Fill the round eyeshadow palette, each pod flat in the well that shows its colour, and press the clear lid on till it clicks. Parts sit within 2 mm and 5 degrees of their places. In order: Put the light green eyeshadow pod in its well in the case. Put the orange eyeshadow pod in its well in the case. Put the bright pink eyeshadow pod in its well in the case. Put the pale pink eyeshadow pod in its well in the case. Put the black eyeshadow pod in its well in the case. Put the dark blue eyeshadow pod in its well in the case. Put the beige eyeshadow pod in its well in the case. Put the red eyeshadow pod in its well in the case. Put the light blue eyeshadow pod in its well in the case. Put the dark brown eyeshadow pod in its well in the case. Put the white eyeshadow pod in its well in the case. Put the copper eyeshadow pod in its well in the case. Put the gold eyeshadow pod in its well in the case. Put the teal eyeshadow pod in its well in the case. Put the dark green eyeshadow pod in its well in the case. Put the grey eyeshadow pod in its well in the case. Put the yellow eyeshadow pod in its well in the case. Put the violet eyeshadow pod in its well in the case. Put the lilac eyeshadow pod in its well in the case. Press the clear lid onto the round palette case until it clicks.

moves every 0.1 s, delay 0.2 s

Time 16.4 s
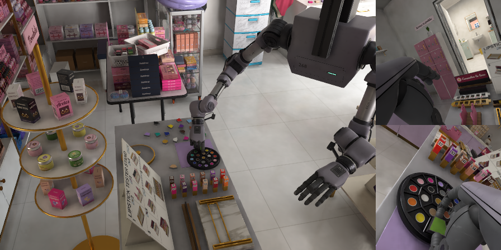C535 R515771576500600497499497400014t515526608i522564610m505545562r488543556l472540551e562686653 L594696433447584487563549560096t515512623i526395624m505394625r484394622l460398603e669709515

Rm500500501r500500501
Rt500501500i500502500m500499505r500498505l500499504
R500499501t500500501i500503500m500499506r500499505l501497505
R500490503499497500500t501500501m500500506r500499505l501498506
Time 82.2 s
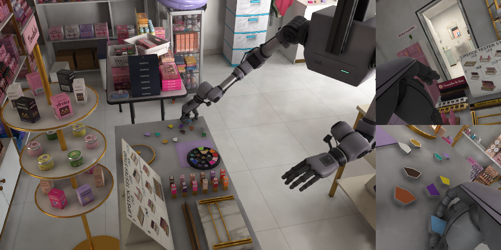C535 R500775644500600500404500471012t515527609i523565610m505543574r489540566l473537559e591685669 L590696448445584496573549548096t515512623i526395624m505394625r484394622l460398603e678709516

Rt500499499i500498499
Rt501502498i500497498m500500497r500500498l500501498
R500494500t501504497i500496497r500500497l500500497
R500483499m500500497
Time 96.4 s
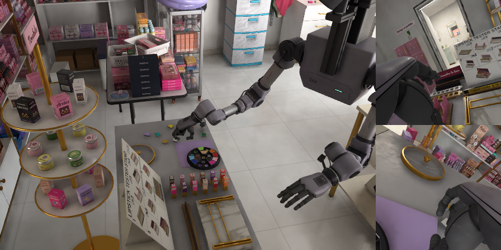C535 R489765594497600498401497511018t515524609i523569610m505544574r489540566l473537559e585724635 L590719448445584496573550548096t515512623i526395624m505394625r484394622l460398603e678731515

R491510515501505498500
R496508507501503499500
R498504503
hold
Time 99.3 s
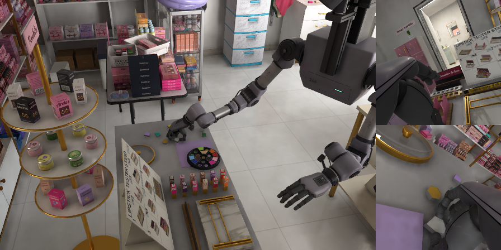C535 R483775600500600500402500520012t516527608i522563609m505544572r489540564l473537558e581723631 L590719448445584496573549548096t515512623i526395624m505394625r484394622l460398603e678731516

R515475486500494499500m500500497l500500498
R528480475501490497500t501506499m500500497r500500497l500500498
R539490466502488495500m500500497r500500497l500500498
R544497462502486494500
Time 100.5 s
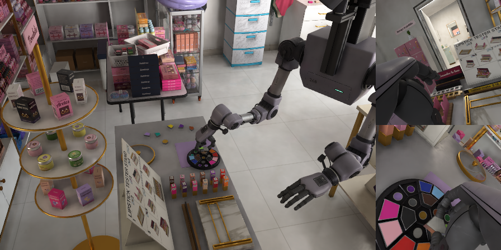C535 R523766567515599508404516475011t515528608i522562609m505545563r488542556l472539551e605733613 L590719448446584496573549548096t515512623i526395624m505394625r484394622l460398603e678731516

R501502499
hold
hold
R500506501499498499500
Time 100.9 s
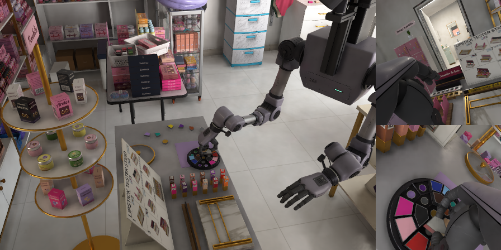C535 R524767566515598508405517475011t515528608i522562609m505545563r488543555l472540551e606733612 L590719448445584496573549548096t515512623i526395624m505394625r484394622l460398603e678731516

R500511502498497499500t501504499i500496498
R500510502t500501500i500498500
R500504501t500499500i500501500
R500501500
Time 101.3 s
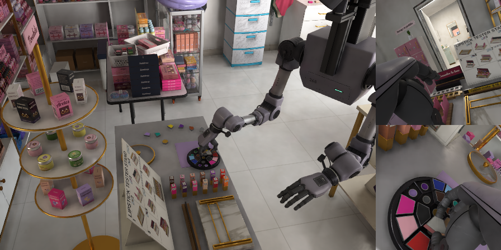C535 R524770566516598507406518472011t515527608i522563609m505545563r488543555l472540551e606733614 L590719448445584496573549548096t515512623i526395624m505394625r484394622l460398603e678731516

Rt500499500
Rt500499500i500501500
Rt500497500i500503500
hold
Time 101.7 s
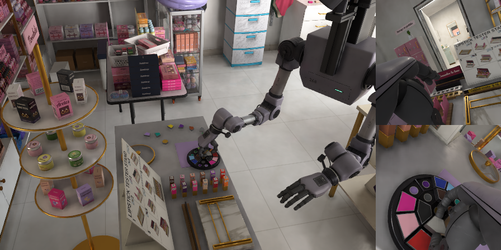C535 R524771566516598506406517472014t515526609i522564610m505545563r488543555l472540551e606733614 L590719448445584496573549548096t515512623i526395624m505394625r484394622l460398603e678731516

Rt500499500i500503500m500500502r500499502l500499501
Rt500501500m500499506r500498506l500499504
R500498500t501500500i500502500m500500506r500497506
R499490504i500502500m500500506r500498507l500499505
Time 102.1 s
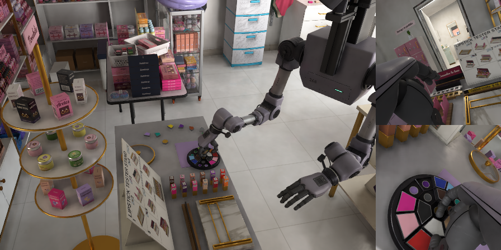C535 R524771566516598506406517472017t515524609i523568610m505544565r488542557l472539552e606733614 L590719448445584496573549548096t515512623i526395624m505394625r484394622l460398603e678731516

R496482511500500501500m500500505r500499505l500499505
R491484527500501502500m500499505r500500504
R487491543499502503500r500500502l500499503
R485497554499502504500
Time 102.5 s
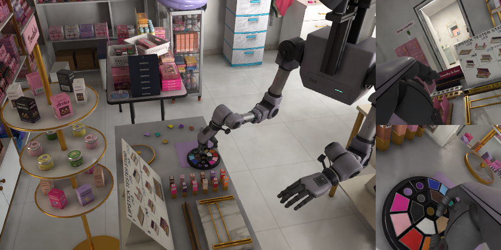C535 R522765574514599506405515473018t516524608i523569610m505544573r489540565l473538558e603732621 L590719448445584496573550548096t515512623i526395624m505394625r484394622l460398603e678731515

R483499558499502504500
R482500558498502504500
R482500558498503504500
R483500558498503505500
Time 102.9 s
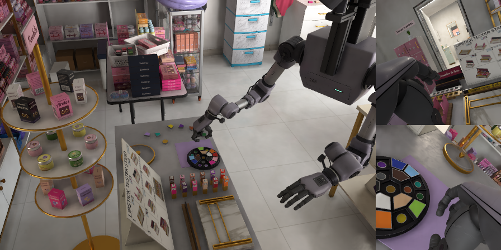C535 R515765595509600504404510475018t516523608i523569610m505543574r489540566l473537559e595720654 L590719448445584496573549548096t515512623i526395624m505394625r484394622l460398603e678731515

R483500557498503505500
R483502556498503504500
R485504548498502504500
R490508533
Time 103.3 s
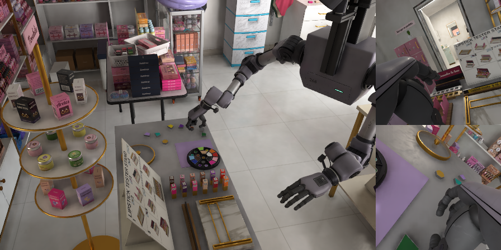C535 R507765620503600501402503479018t516523608i523569610m505543574r489540566l473537559e584689680 L590719449445584496573549548096t515512623i526395624m505394625r484394622l460398603e678731515

R495510518
R498508508
R499504504500501501500
hold
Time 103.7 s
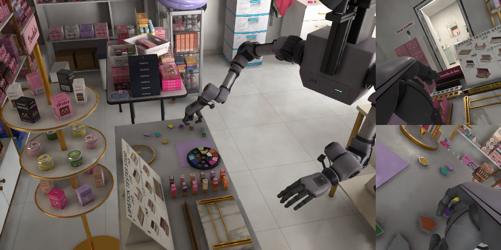C535 R504768629501600500402501480018t516523608i523569610m505543574r489540566l473537559e582681683 L590719448446584496573549548096t515512623i526395624m505394625r484394622l460398603e678731515

hold
hold
R497506494
R495511489
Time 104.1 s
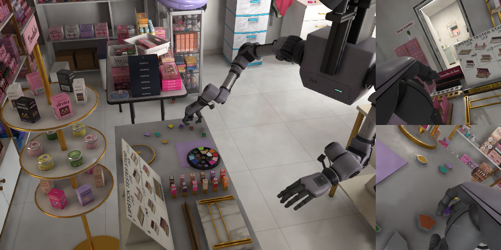C535 R504769630500600500402500481018t516523608i523569610m505543574r489540566l473537559e582682683 L590719448445584496573549548096t515512623i526395624m505394625r484394622l460398603e678731516

R497514488
R498512495500499500500t500502500i500498500
R499508499t500505500i500495500
R500504500i500495500
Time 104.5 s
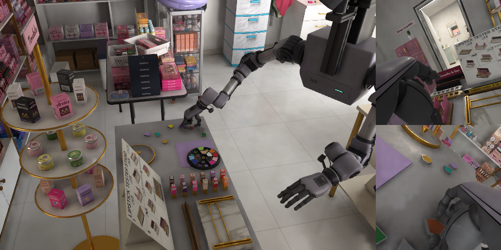C535 R502774626500600500402500480017t516524609i523569610m505543574r489540566l473537559e588696678 L590719448446584496573549548096t515512623i526395624m505394625r484394622l460398603e678731516

R500501500i500495500
Rt500499500
Rt500499499i500498498
Rt501502498i500496497m500500497r500500498l500500498
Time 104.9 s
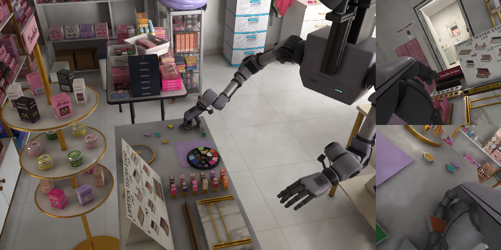C535 R502775626500600500402500480012t516527609i522564610m505543574r489540566l473537559e588697677 L590719448445584496573550548096t515512623i526395624m505394625r484394622l460398603e678731516

R500498500t501505498i500496497r500500497
R500489499500501500500t501506499i500495499m500500497l500500497
R501479495500502500500m500500497r500500497
R502477483500508500500t500505499m500500497r500500497l500500498
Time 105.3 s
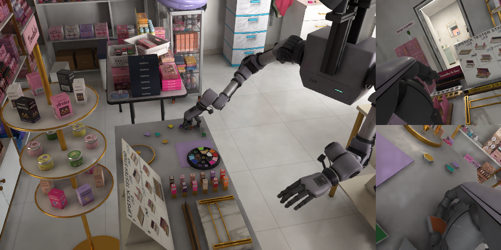C535 R502773626500600500402500481011t516527608i522563609m505543571r489540563l473537557e587695678 L590719448446584496573549548096t515512623i526395624m505394625r484394622l460398603e678731516

R504481468500515500500t500506498i499494498m500500497l500500498
R507488454500522500500m500500497r500500497l500500498
R508495445500525500500m500500497l500500498
R509499440500527500500
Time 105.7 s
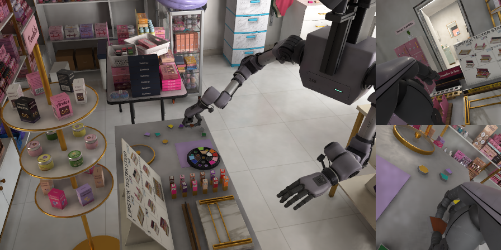C535 R504765615499600500400499501010t515528608i522563610m505543568r489540560l473537555e590706670 L590719449446584496573549548096t515512623i526395624m505394625r484394622l460398603e678731516

R509500439501528499500m500500497r500501498l500501498
R508501441501527499500
R508501440501527499500
R508502443501525500500m500501499r500501499l500501499
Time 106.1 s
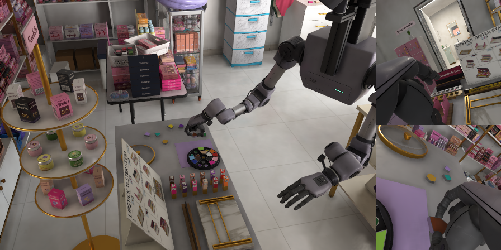C535 R508764590500600499408500540010t515528608i522563610m505544564r488541557l473538553e597730626 L590719448446584496573550548096t515512623i526395624m505394625r484394622l460398603e678731516

R508503449500523500500
R506506463500517500500
R503508479501509500500
R502507491501504500500m500501499r500501499l500501499
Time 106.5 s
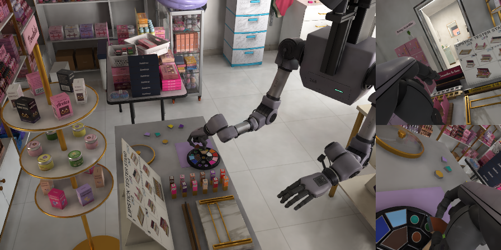C535 R511766569500600499426500567010t515528608i522563610m505544563r488542556l473539552e598730596 L590719448446584496573550548096t515512623i526395624m505394625r484394622l460398603e678731516

R501503497
R500501498
R499500499499500500500
R500500500
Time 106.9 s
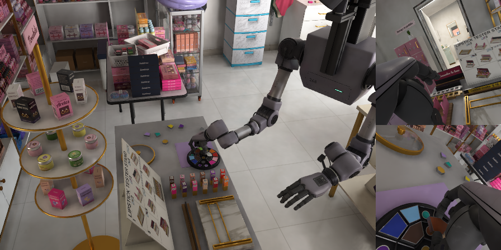C535 R511768567500600501429499570011t515528608i522563610m505545562r488543556l472540551e598729593 L590719448445584496573549548096t515512623i526395624m505394625r484394622l460398603e678731516

hold
R500502500
R500507500501501500500
R501512500t502504499i500495498
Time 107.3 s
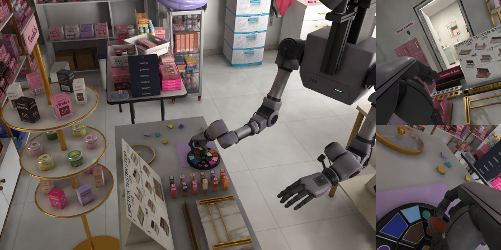C535 R511768567500600500429500570011t515528608i522563610m505545562r488543556l472540551e598729593 L590719448445584496573549548096t515512623i526395624m505394625r484394622l460398603e678731516

R501510500500501500500t501501500i500498500
R501505500t500499500i500501500
hold
Ri500501499
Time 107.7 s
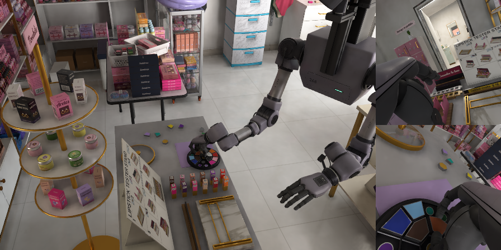C535 R512772567500600500430500571012t515527608i522563610m505545562r488543556l472540551e598729593 L590719448446584496573549548096t515512623i526395624m505394625r484394622l460398603e678731516

R500500500t500499500i500501500
Rt500497500i500502500
Ri500502500
Rm500500501r500500501
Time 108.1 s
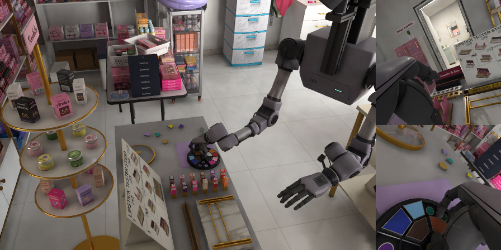C535 R512772567500600500430500571015t515526608i523565610m505545562r488543556l472540551e598729593 L590719448445584496573549548096t515512623i526395624m505394625r484394622l460398603e678731516

R499498501i500502500m500499505r500498505l500499504
R497490502500498500500t500497500i500505500m500498507r500497506l501498505
R492481506500495500500m500498507r500497507l501498507
R479482516500487500500m500499507r500499506
